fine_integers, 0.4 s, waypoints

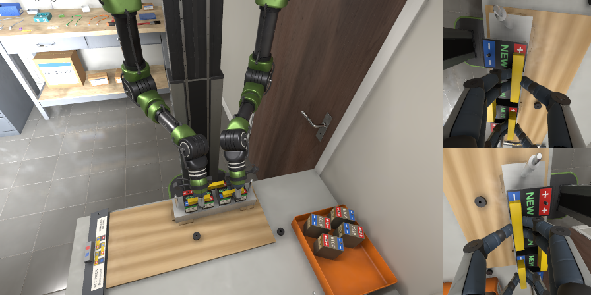R 408 -94 133, -6 -1 -100, -100 0 6, 9, tips 0 -12 143, 12 14 145, -12 14 145. L 408 42 135, -5 0 -100, 100 0 -5, 9, tips 0 12 143, 12 -14 145, -12 -14 146. Base. Camera 852 -163 901, -65 21 -73, 27 96 4
40769,-9445,13343,21946,-21866,-549,888,0,-1229,14265,1151,1364,14516,-1152,1374,14512,40784,4174,13469,-21923,-21984,580,879,0,1206,14295,1151,-1391,14500,-1152,-1375,14560,0,0,0

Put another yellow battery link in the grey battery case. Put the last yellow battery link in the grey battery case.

40731,-9445,13816,21971,-21888,-470,470,0,-1296,14224,1151,1367,14521,-1152,1376,14517,40733,4175,13853,-21947,-22011,519,513,0,1321,14306,1151,-1398,14509,-1151,-1381,14569,-25,2,1
